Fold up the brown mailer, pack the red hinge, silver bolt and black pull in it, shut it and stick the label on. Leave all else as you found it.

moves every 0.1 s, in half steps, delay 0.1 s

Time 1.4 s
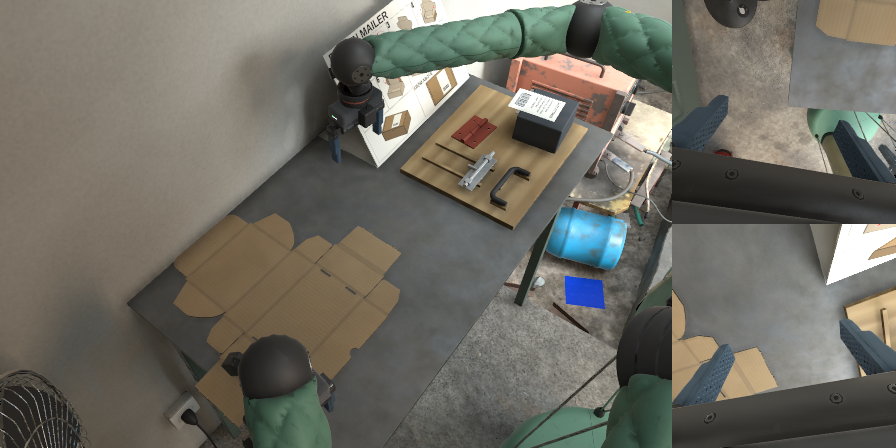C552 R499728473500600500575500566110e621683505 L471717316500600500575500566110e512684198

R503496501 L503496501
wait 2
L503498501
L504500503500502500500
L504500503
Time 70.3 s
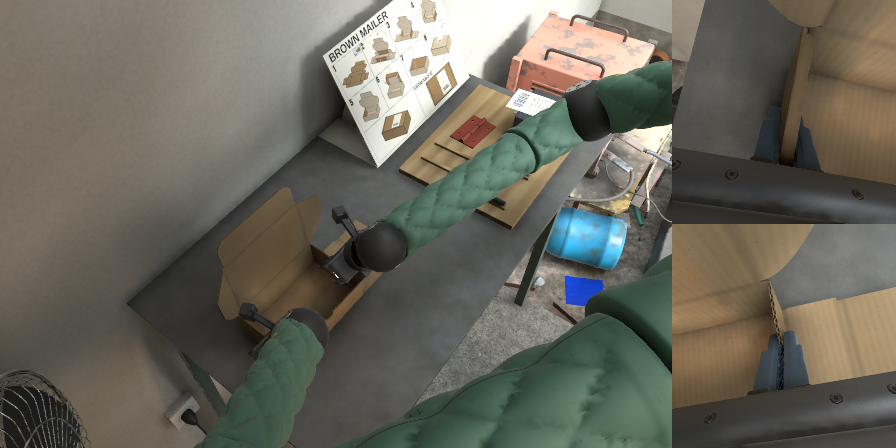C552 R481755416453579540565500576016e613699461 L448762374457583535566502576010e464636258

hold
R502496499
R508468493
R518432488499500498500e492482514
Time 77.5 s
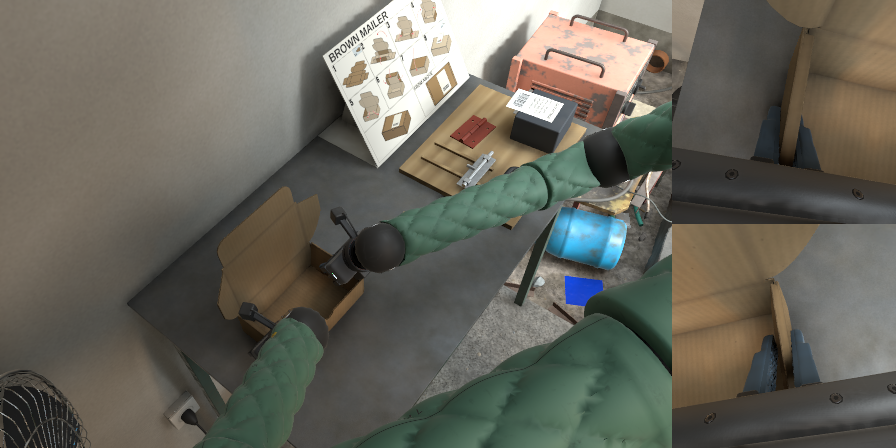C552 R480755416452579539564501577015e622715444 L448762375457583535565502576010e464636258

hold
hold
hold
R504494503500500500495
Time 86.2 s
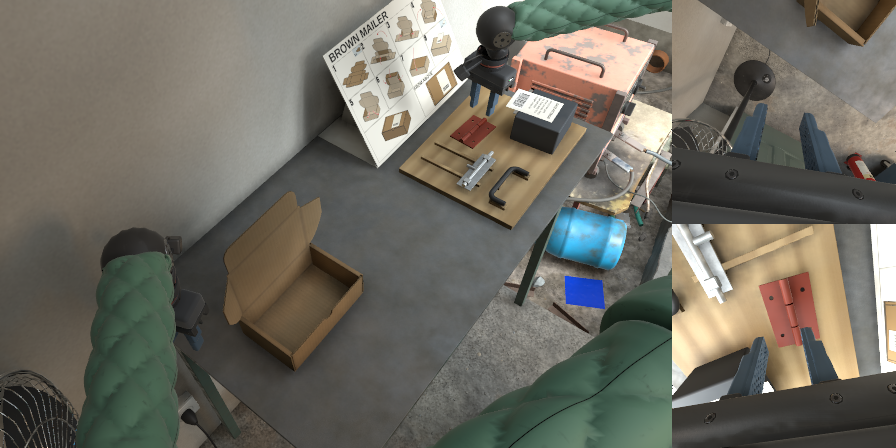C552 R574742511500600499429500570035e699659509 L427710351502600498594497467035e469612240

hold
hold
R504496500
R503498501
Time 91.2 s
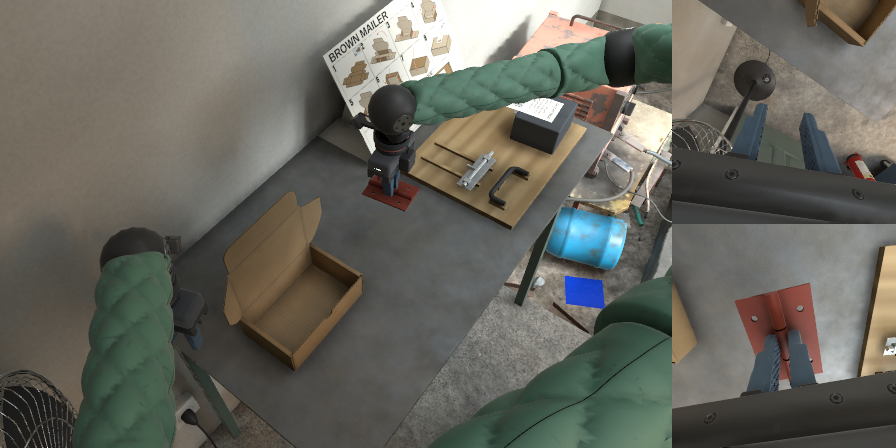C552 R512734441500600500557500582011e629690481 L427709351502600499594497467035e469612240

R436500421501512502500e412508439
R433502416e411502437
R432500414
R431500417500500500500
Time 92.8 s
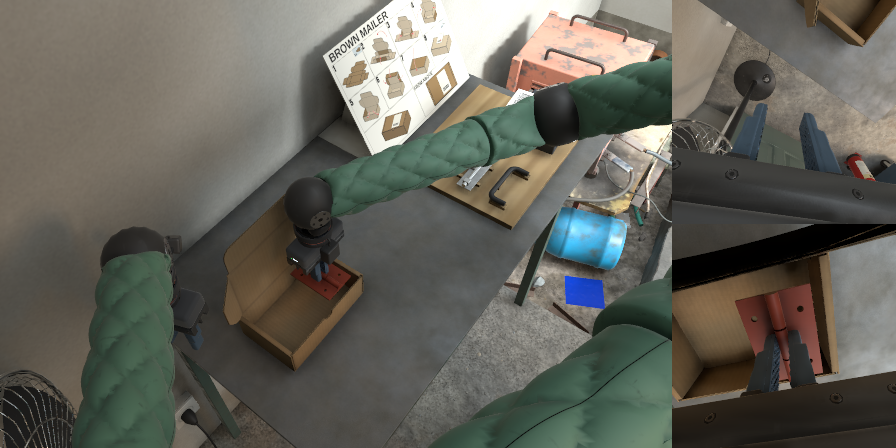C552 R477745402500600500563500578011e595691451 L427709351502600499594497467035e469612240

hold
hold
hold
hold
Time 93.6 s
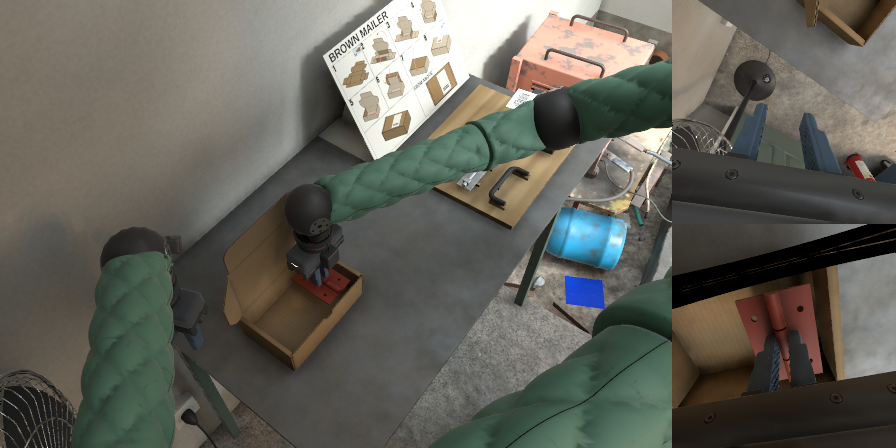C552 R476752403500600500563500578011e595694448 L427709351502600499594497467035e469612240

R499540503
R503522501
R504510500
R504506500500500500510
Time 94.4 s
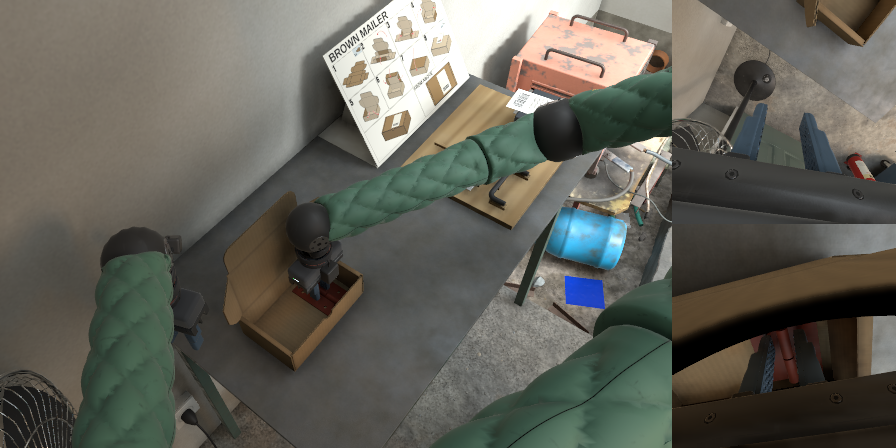C552 R476762403500600500563500578021e596696445 L427709351502600499594497467035e469612240

R505452497e486482508
R507408496e484472520
R513388499e486468524
R523392508e492472527
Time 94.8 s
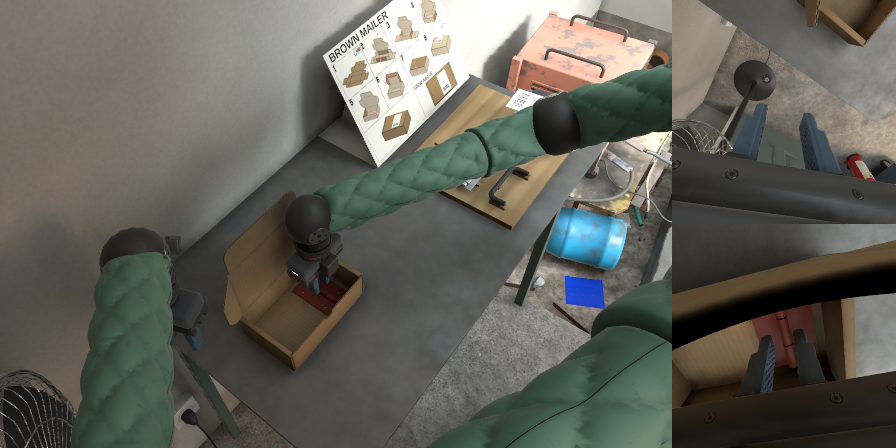C552 R476753403500600500563500578021e595693449 L427709351502600499594497467035e469612240

R541414532500500500500
R560444556
R574468576
R576486579500498500503e561498560
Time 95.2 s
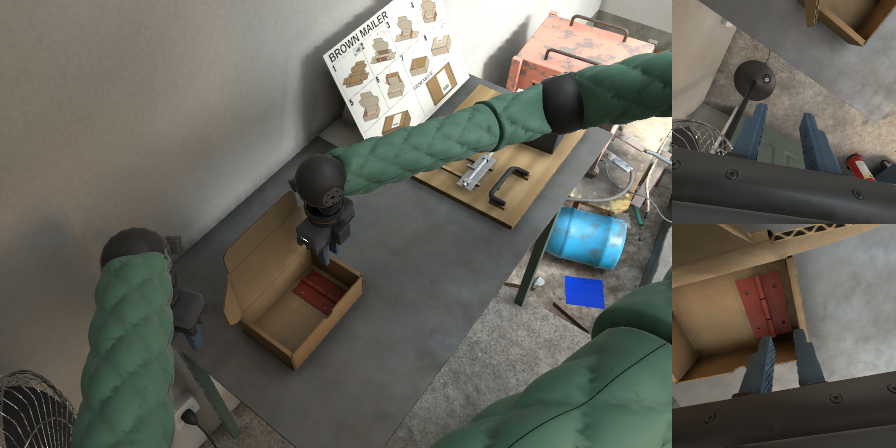C552 R486734411499600500563500578021e605691463 L427709351502600499594497467035e469612240

R575492578500484500500
R570490569499470498505
R571492563501464497500
R572492561502462499500
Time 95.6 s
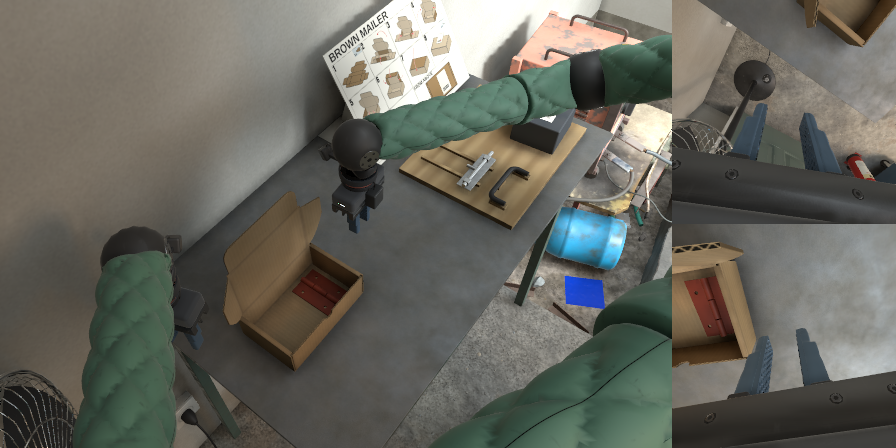C552 R499733425499600500554501584026e617690474 L427709351502600498594497467035e469612240

R574490560500462500500
R575488557499464498504e561472553
R578488558499462498500e564468554
R578490559500462500503
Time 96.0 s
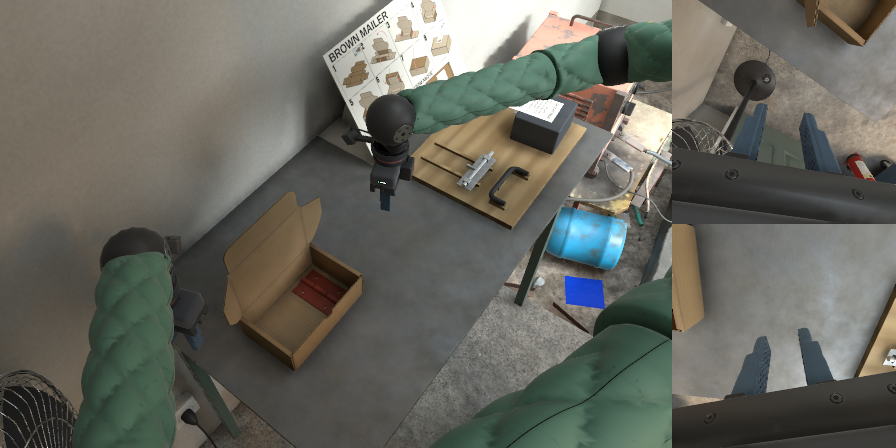C552 R517731439500600500525500597030e636683489 L427709351502600499594497467035e469612240

R578492558500462500500
R577490556500462500500
R577488556499462498500
R577488556499462498503
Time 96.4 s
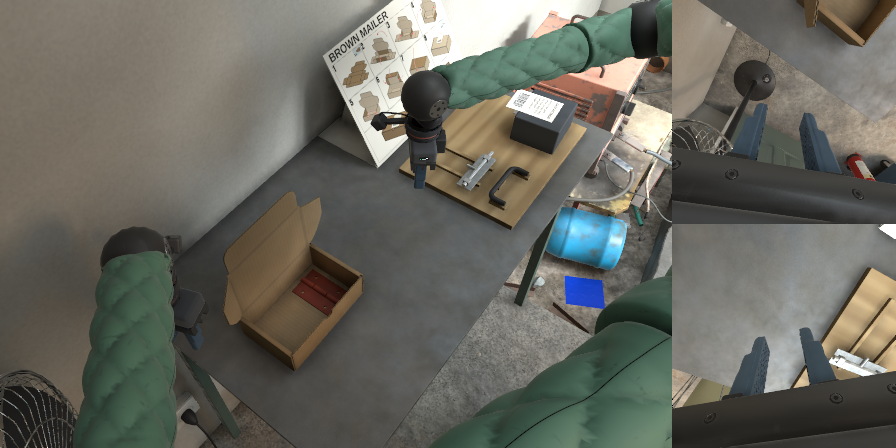C552 R534729452499600500496500600033e654677499 L427709351502600499594497467035e469612240

R575490557500464500500
R578490558500464500500e570460532
R577490556500462500500
R575490557500462500500
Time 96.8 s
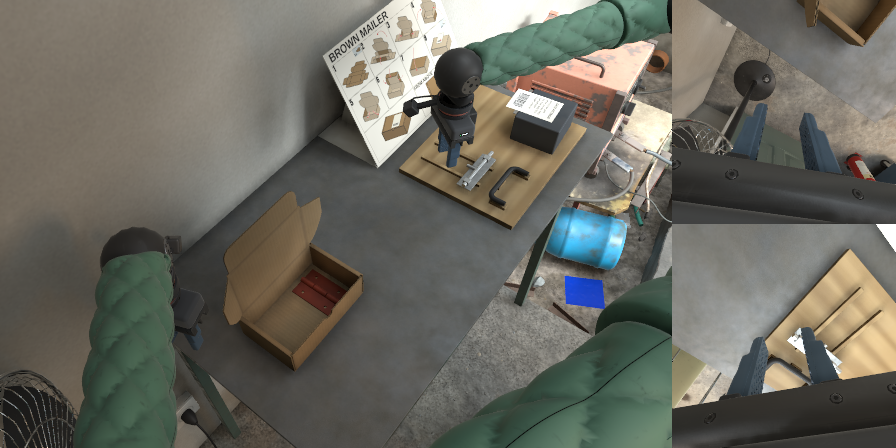C552 R550727464500600500468500595036e672668506 L427709351502600499594497467035e469612240

R578492558500462500500
R578494558500462500500
R569514551500462500500
R557538542501464497500
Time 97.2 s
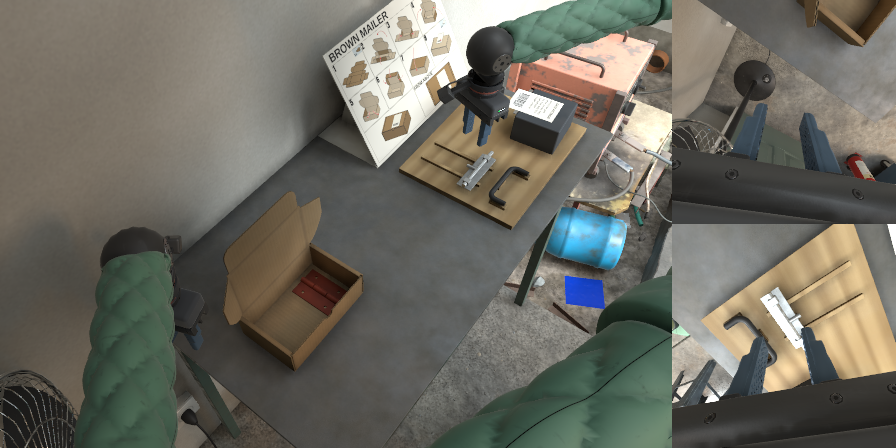C552 R564726475499600500445500584036e686662509 L427709351502600499594497467035e469612240

R536566524501462497500
R515578510500464500500
R503552501500478500500e486512496
hold
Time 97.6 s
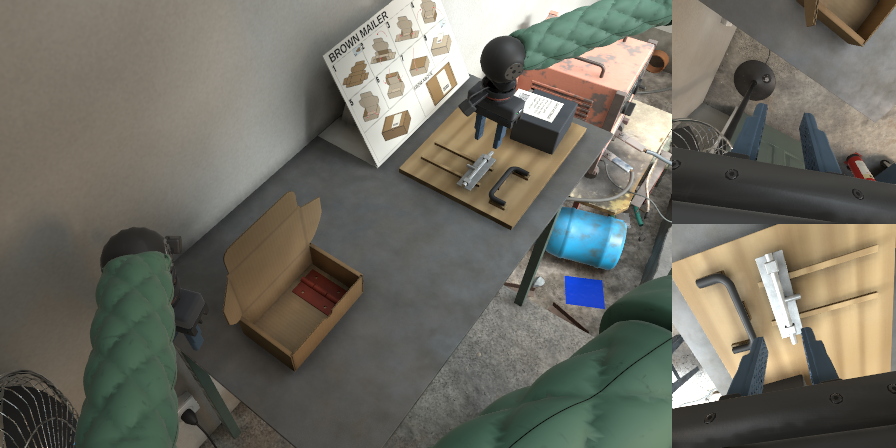C552 R572741481500600499423501564036e693663508 L427709351502600499594497467035e469612240

R502496499501500502500
hold
R504504498
R502538499
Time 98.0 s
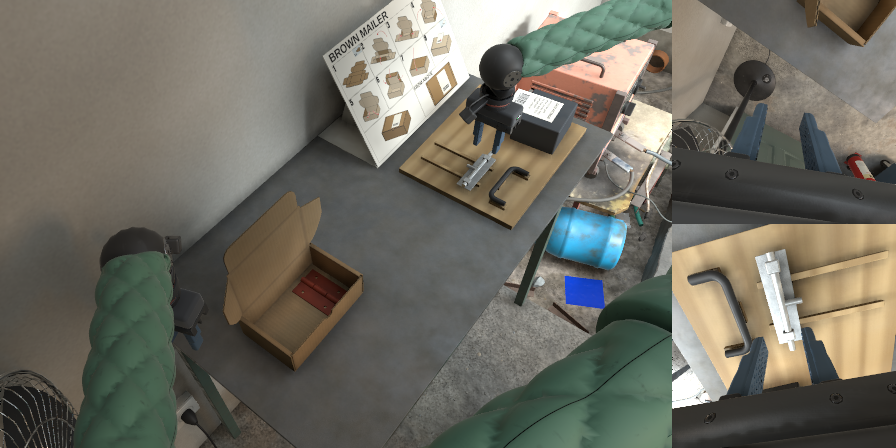C552 R571741481500600500423500563036e693662508 L427709351502600498594497467035e469612240

R498572501501502502492
R500570500
R500546500
R502524499
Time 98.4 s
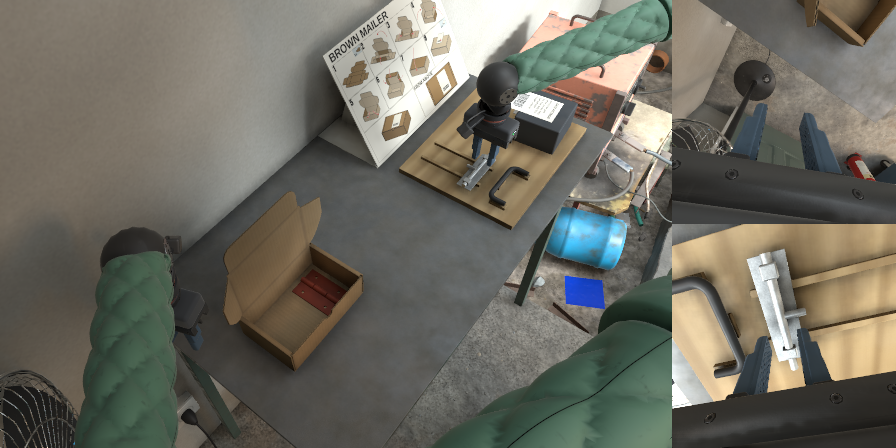C552 R571754481500600500423500564028e692668506 L427709351502600498594497467035e469612240

R504514498
R504506500
hold
R503500501500500500472
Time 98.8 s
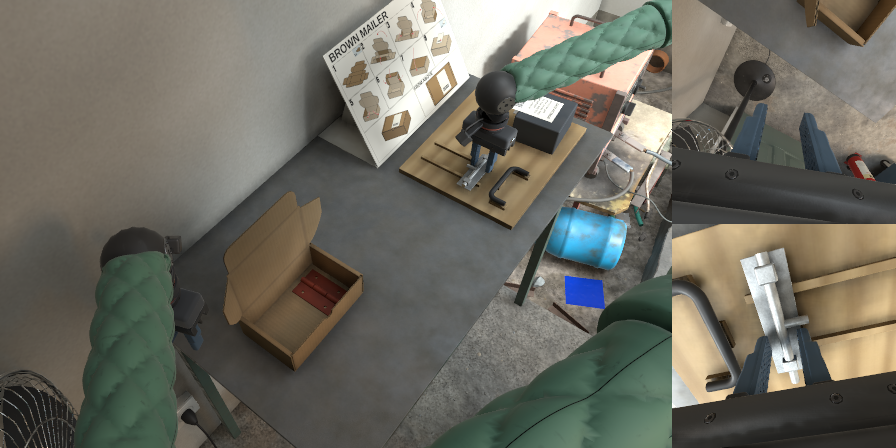C552 R571757481499600500423499564028e691669505 L427709351502600499594497467035e469612240

hold
hold
hold
R502492499
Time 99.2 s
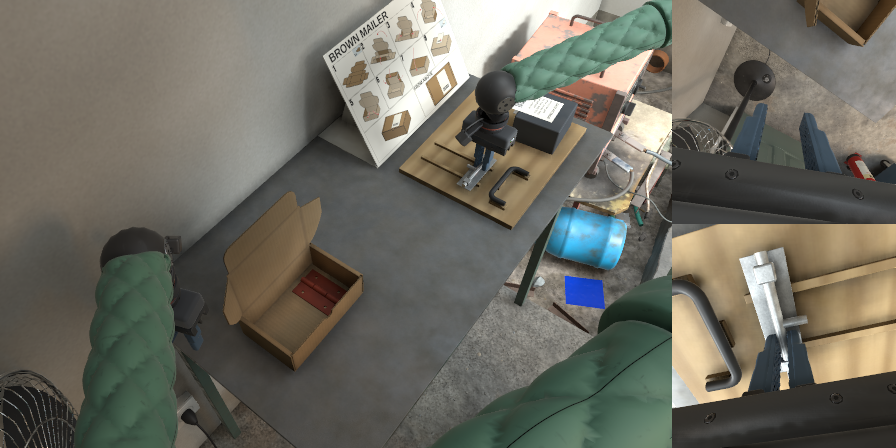C552 R571757481500600500423500564009e691669505 L427709351502600499594497467035e469612240

R502452499
R502406499
R499382498e496454523
R493386492e485456522
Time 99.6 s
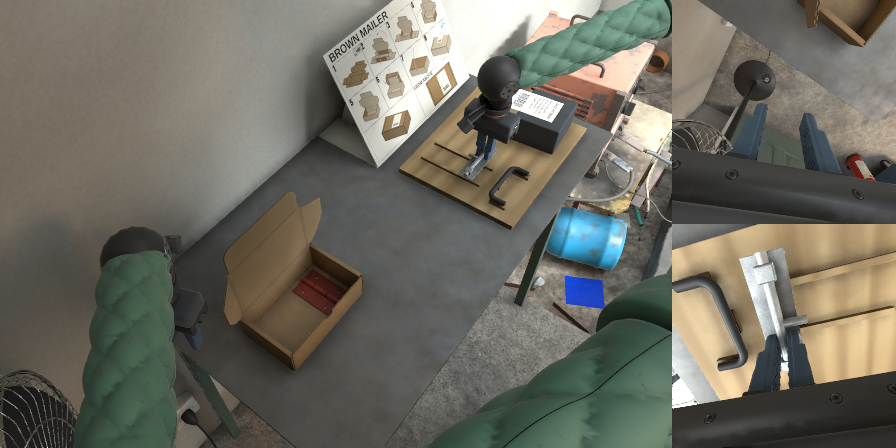C552 R571745481499600500423499564009e692666507 L427709351502600498594497467035e469612240

R467416473501500502500
R437448452502500504500
R419478440502500504500
R413496434503498505500
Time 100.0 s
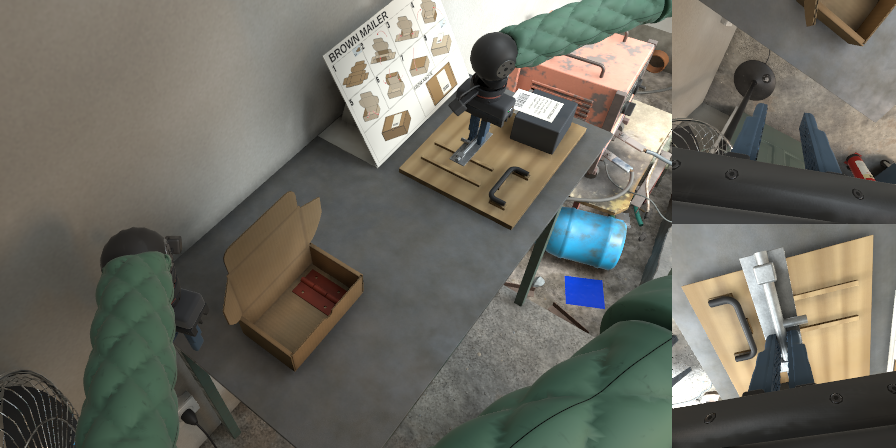C552 R561730474498600502423497564009e685661510 L427709351502600499594497467035e469612240

R411504430503498505500
R415502433504500507500e393528477
R417502432504500507500e394524474
R414502431504500507500e391524469
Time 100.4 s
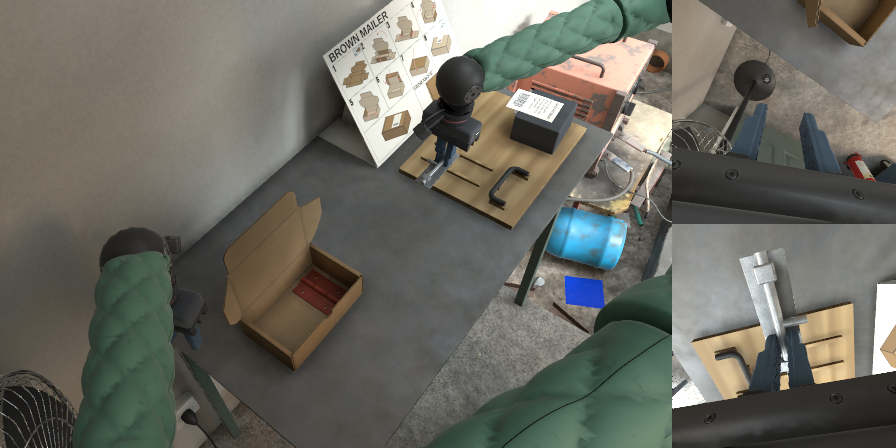C552 R541731460494600504423493563009e664667506 L426709351502600498594497467035e469612240

R412502432505500504500
R410502433505500504500
R412502432504500507500
R412502432504498507500
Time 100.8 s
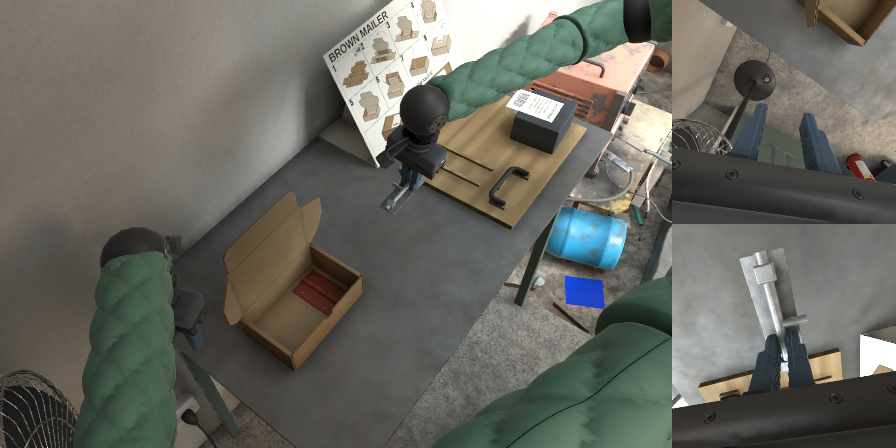C552 R522732445492599507423489563009e642672499 L427709351502600499594497467035e469612240

R415502433504498507500
R417502429503500505500
R421502427503500505500e403506439
R423500423503500505500e405502436
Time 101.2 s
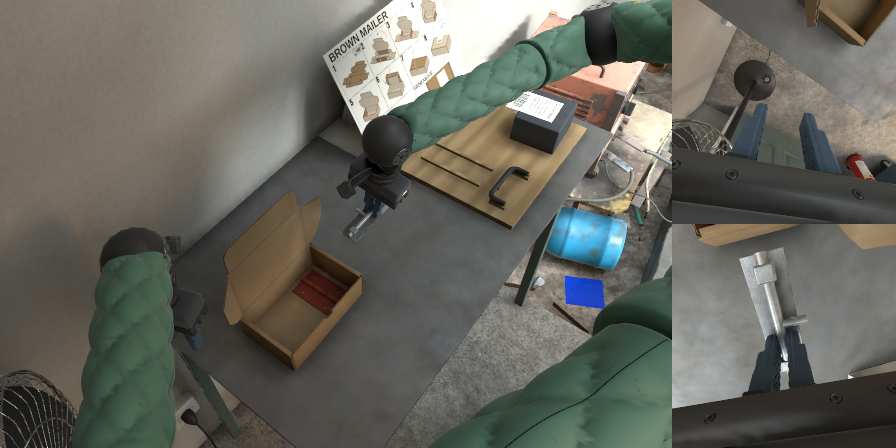C552 R503734430488599510423485562009e622676488 L427709351502600499594497467035e469612239

R422498420e404504430
R424500421e408504425
R423500419e410502420
R424498421e412498416
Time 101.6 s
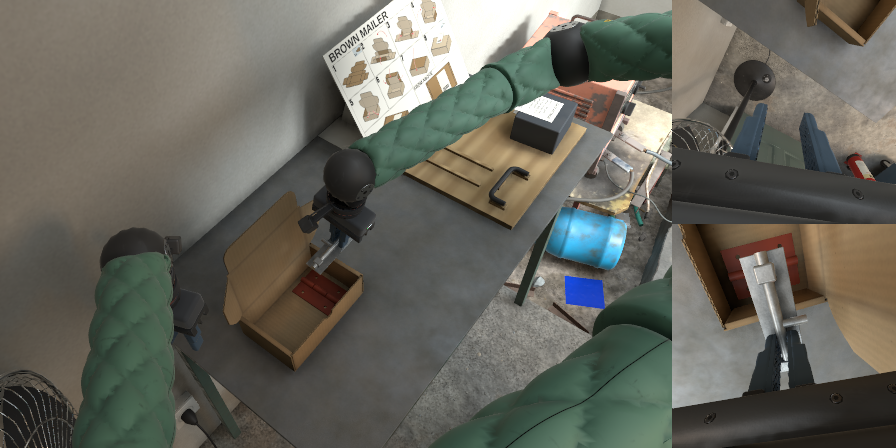C552 R483735411487598511424483562009e599676471 L427709351502600499594497467035e469612240

R424500421e415496412
R426504424
R438530438
R454552459 L504496500
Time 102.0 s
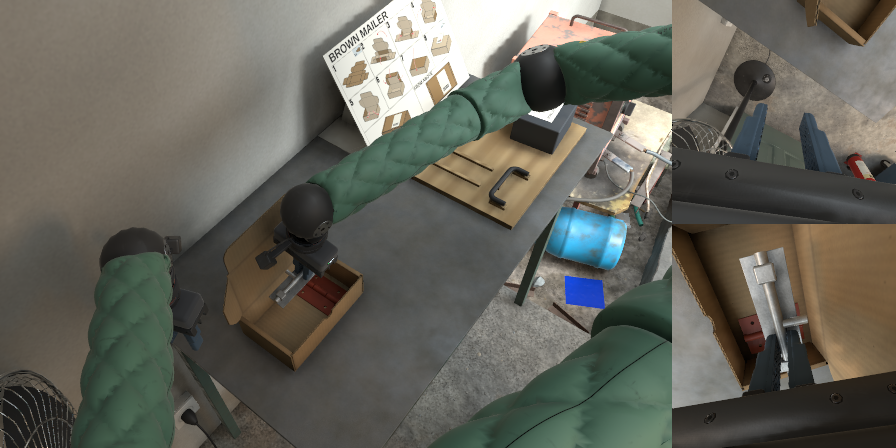C552 R468737397487599511424483562009e586675458 L427709351502600499594497467035e469612240

R477540483
R496512497
hold
hold
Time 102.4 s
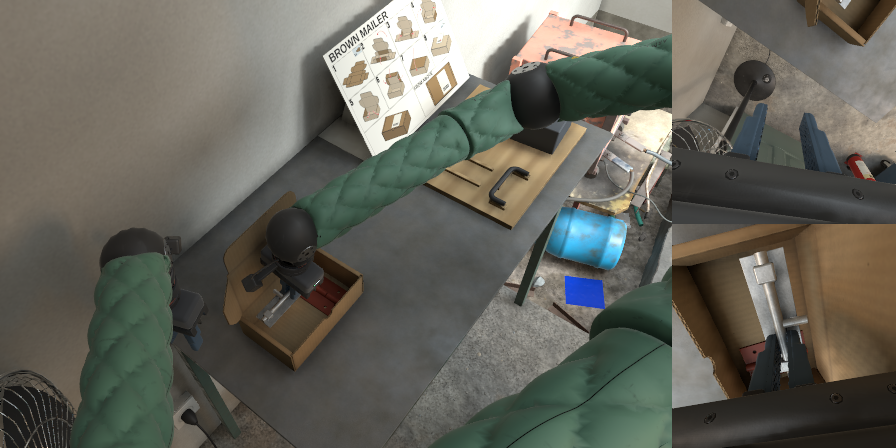C552 R463744393486598511424482562009e582678449 L427709351502600498594497467035e469612240

hold
hold
R500522500
R499548503
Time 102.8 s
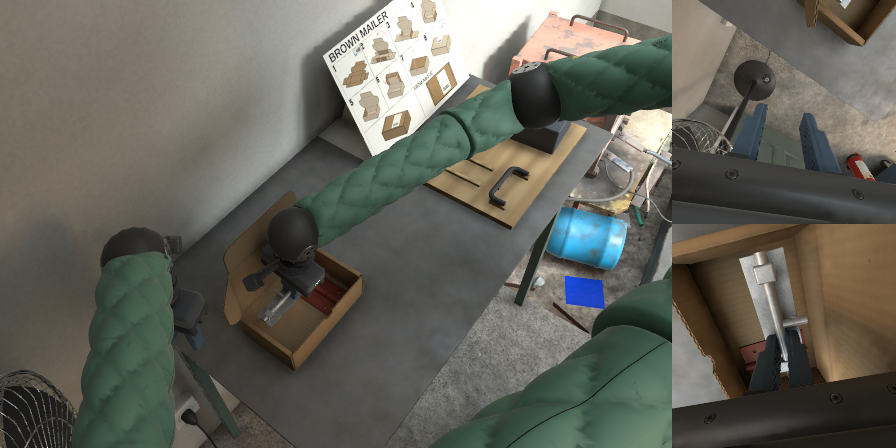C552 R463747393487598511424483562009e582678448 L427709351502600499594497467035e469612240

R498556505
R498554505
R502538504
R503522501
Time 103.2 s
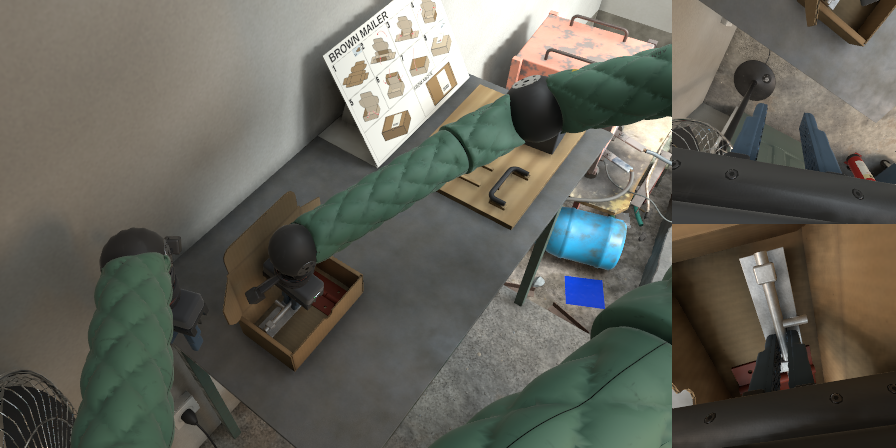C552 R462759394487598511424483562009e582683444 L427709351502600499594497467035e469612240

R502510499
R504506498501500502512
hold
hold
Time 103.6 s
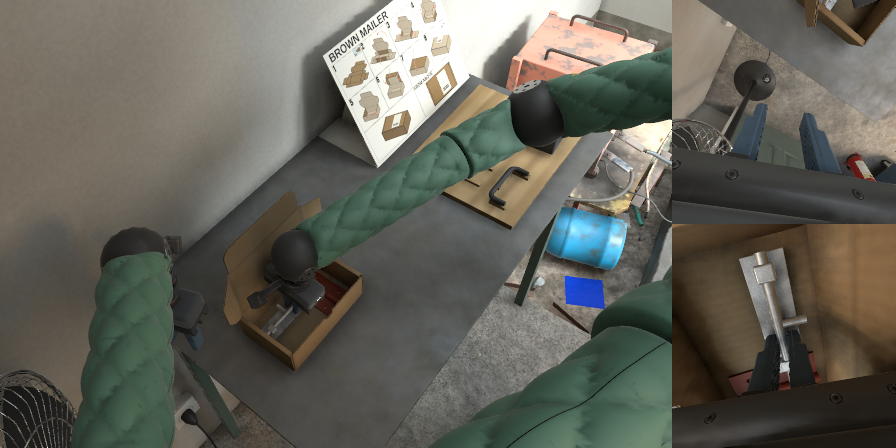C552 R462760394486598512424482562021e582683443 L427709351502600499594497467035e469612240

hold
R504490500e487492489
R505454497e486480503
R509412495e486468517
R514392501
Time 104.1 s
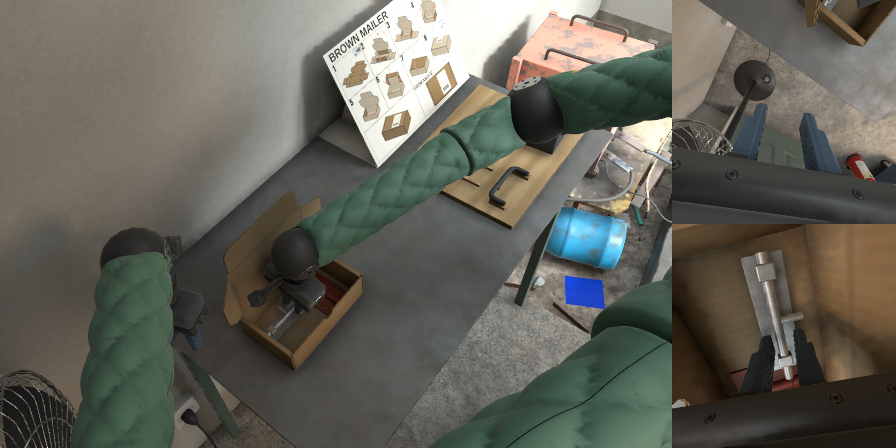C552 R463757394486598512424482562021e582681445 L427709351502600499594497467035e469612240

R524394510
R545424532
R565450556
R576474572499500498500
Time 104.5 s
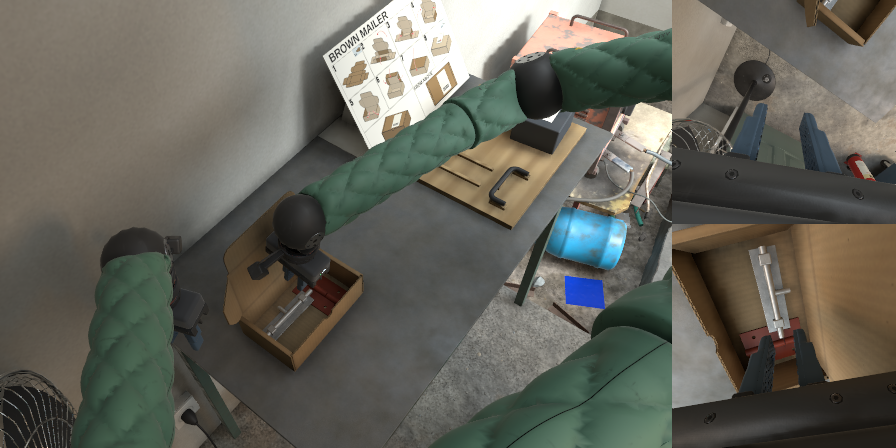C552 R468737396485598512424481562021e585676456 L427709351502600499594497467035e469612240

R579488577e561498569
R580494579499500498500e564498567
R577492574499500498504e565498560
R582494574498500496500e569498558
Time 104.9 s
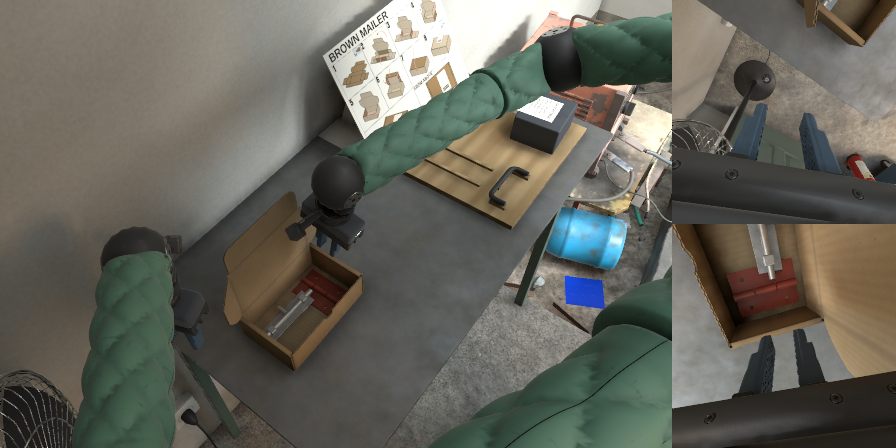C552 R484733412486598511424482562021e600675472 L427709351502600498594497467035e469612240

R583492571495500496506
R586492569
R591492562498500496503
R594492555497500495500
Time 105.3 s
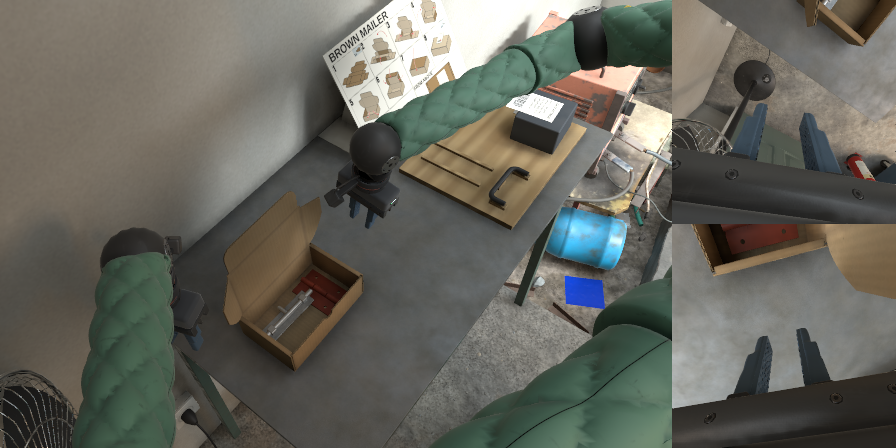C552 R504732429488599509423485562030e623675489 L427709351502600499594497467035e469612240

R596490550497500495500
R600490550497500495500
R601492547498500496505e583486539
R599492546498500496500
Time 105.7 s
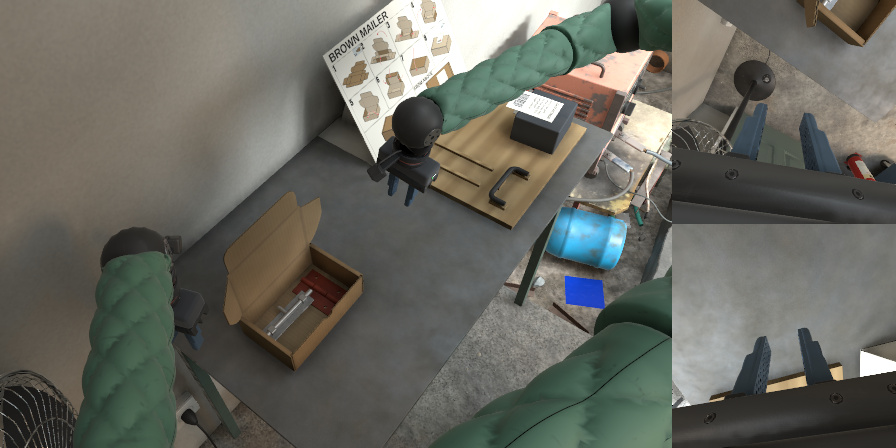C552 R522731439491599507423488563030e638674496 L427709351502600499594497467035e469612240

R597490547497500495500
R597490547495500496500
R600490548496500497500
R599492546498500496500
